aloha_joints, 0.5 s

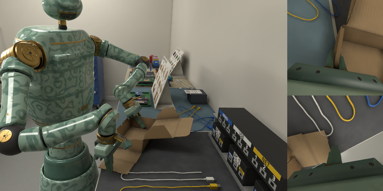R joints 33 41 -34 107 95 -128 84, 434 -274 833, 1 1 -100, 0 -100 -1, 0. L joints 78 29 -113 119 50 -97 139, 435 101 827, 60 0 -80, 1 -100 1, 9. Torso joints 326. Base. Camera 748 -819 1340, -30 89 -34, 94 33 2
[1.355, 0.508, -1.980, 2.083, 0.870, -1.692, 2.423, 0.09, 0.576, 0.710, -0.590, 1.868, 1.654, -2.242, 1.461, 0.00, 0.326, 0.000, 0.000, 0.000]

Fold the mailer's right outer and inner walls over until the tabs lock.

[1.333, 0.503, -1.997, 2.053, 0.815, -1.670, 2.427, 0.07, 0.541, 0.674, -0.579, 1.802, 1.557, -2.172, 1.366, 0.00, 0.325, 0.000, 0.000, 0.000]
